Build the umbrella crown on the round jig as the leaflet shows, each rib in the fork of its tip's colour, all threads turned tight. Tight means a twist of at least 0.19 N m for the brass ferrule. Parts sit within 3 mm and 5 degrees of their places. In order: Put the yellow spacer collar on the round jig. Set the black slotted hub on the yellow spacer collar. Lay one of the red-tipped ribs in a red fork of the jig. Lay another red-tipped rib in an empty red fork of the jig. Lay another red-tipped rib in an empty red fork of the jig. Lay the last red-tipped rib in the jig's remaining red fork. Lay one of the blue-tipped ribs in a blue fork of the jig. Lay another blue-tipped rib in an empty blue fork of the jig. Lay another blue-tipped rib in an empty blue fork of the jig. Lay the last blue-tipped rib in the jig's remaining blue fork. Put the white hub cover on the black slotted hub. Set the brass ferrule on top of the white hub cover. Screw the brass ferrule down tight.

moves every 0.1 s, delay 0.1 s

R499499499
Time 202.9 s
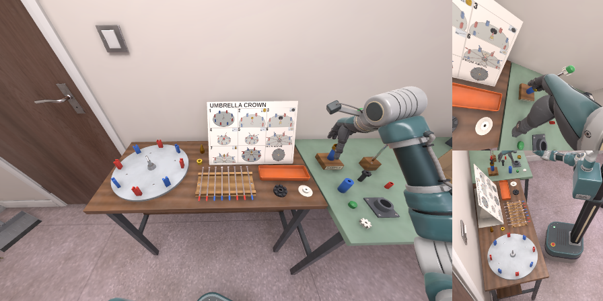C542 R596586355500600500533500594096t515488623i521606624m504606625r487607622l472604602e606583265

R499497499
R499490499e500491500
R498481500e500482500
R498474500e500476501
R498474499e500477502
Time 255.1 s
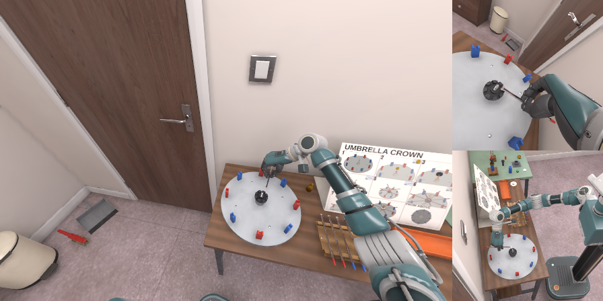C542 R546631356500600499405500532000t515540624i524555625m507555625r490543556l478542551e590598273

R488520506501489500500
R497516500
R500509499
hold
hold
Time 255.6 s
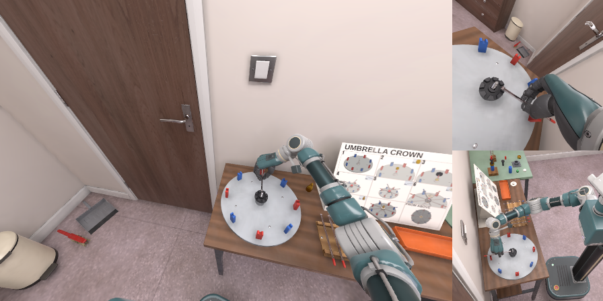C542 R542638359500600500402500518000t515540624i524555625m507555625r490543556l478542551e582598279

hold
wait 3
R501502498
R503505496501500500500
R502506497
R499505498
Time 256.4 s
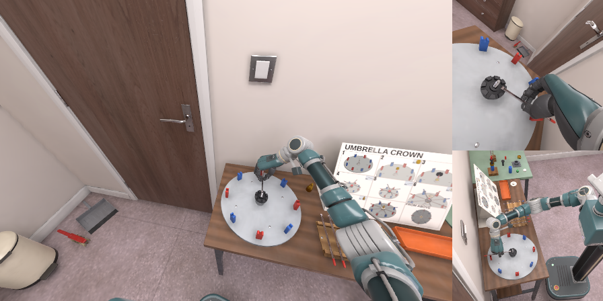C542 R543639358500600501402500518000t515540624i524555625m507555625r490543556l478542551e583598278

R496504500
R496505500
R497504500
R498504499t503516494i498491496
R498504499
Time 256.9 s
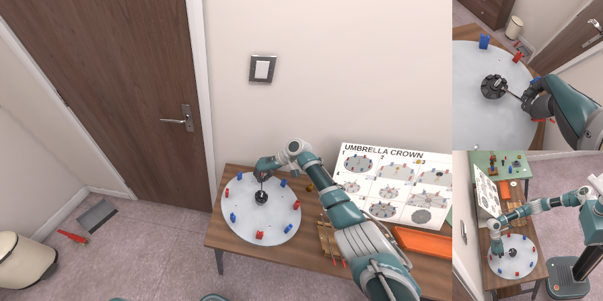C542 R542642359500600501402500518000t515540624i524555625m507555625r490543556l478542551e582600278

R499504499
hold
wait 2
Rt501508498i499496499m499496498
Rt499500500i500499500m500499500
Rt500499500i500501500m500501500
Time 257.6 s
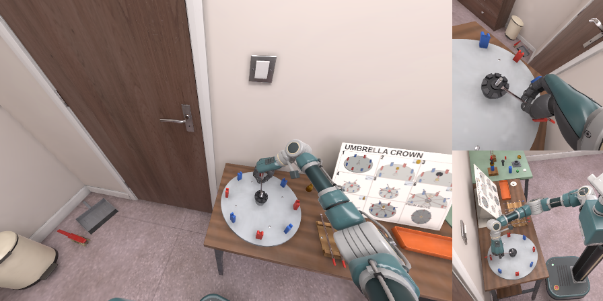C542 R542643358500600501402500518000t516539624i524555625m506555625r490543556l478542551e582600278

Rt500499500i500502500m500502500
Rt500499500i500503500m500503500
Rt500498500i500503500m500503500
Rt500495500i500505500m500505500r500498504l500498503
Ri500503500l500499503
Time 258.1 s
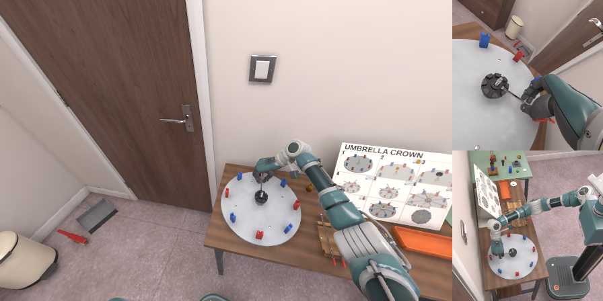C542 R542643358500600501402500518006t515537625i524558625m506558625r490543556l478542551e582600278

Ri500502500r500498507l500499503
Rr500500504l501498504
Rr500500504
Rr500500502l501499503
Rt500499500r500500502
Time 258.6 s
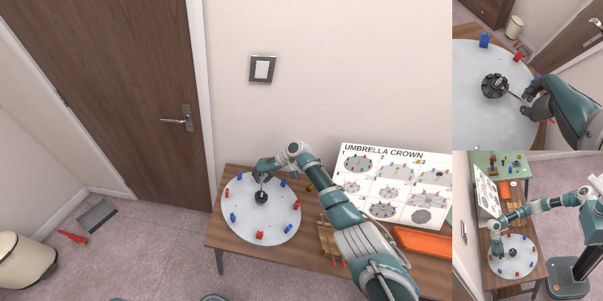C542 R542643358500600501402500518014t515533625i524561625m506562625r490541563l478539556e582600278

Rr500500502l500500502
R499497499
R499492499r500499501l500500502
R500482498r500499501
R502473496
R510469488
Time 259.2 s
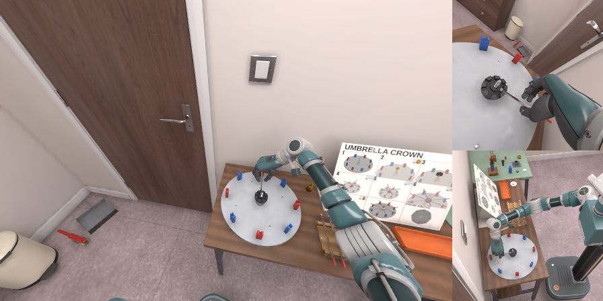C542 R542639358500600501402500518015t515532625i524561625m506562625r490540566l478539560e583599278

R522473474
R534482462
R541492454
R543498452
R542500452e533500453
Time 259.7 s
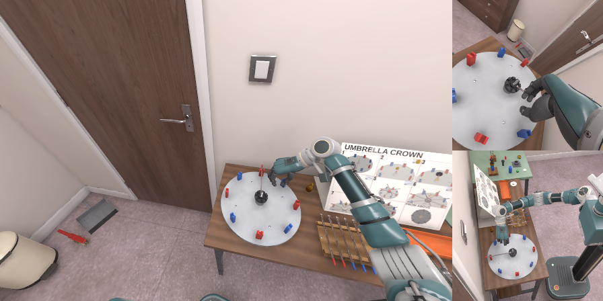C542 R557629342500600501402500518015t515532625i524561625m506562625r490540566l478539560e596599266

R542500452
R543500452
R542502452
R541506453499500500500
R534515461
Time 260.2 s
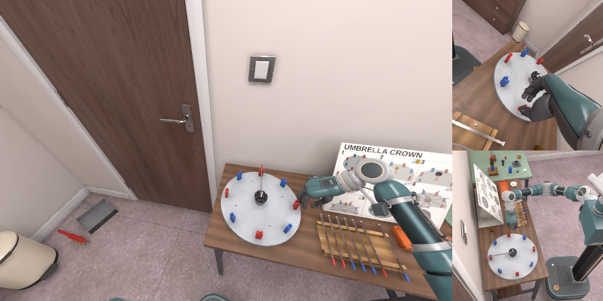C542 R579630318500600501402499518015t515532625i524561625m506562625r490540566l478539560e610598241

R523527474
R511531487
R503526495
R499515499
R498507499
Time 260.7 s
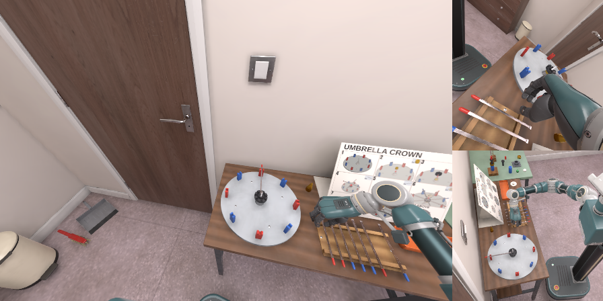C542 R587642309499600500402499518015t515532625i524561625m506562625r490540566l478539560e613598228

hold
hold
R499499500
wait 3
R507505497
R515511494
